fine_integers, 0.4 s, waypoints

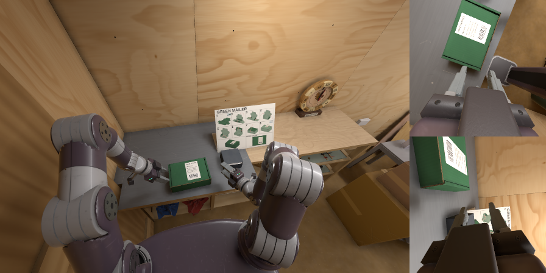R 425 -200 1051, 87 43 -24, 22 10 97, 50. L 424 112 1085, 10 -45 -89, -98 -21 0, 50. Base. Camera 20 -16 1795, 65 -13 -75, -19 -98 0
42489,-20025,105124,11031,17521,13772,5024,42385,11238,108522,21688,-17512,5333,4985,0,0,0

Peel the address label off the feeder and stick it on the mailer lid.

done
